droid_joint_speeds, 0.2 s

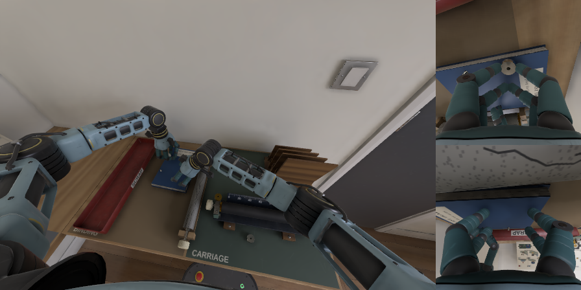R joints 52 -5 -71 71 57 -61 -109, 437 219 45, 6 59 -81, -99 11 0, 60, tips 18 -38 131, 19 38 131, -19 38 131, -19 -38 131. L joints 74 52 -87 80 86 -77 -167, 523 298 38, -2 -8 -100, 97 -26 0, 19, tips 18 17 131, 19 -17 131, -19 -6 127, -19 6 127. Torso joints 686. Base. Camera 130 13 586, 67 11 -74, 16 -99 0

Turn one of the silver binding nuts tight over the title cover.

[0.00, 0.00, 0.00, 0.00, 0.00, 0.00, 0.00, 0.40, 0.000, 0.000, 0.000, 0.000, 0.000, 0.000, 0.000, 0.000, 0.000, 0.000, 0.000, 0.000, 0.00, 0.01, 0.00, 0.00, 0.00, 0.00, 0.00, 0.82, 0.000, 0.079, 0.026, 0.000, -0.113, 0.045, 0.000, -0.049, 0.019, 0.000, 0.049, 0.019, 0.000, 0.000, 0.000, 0.00]
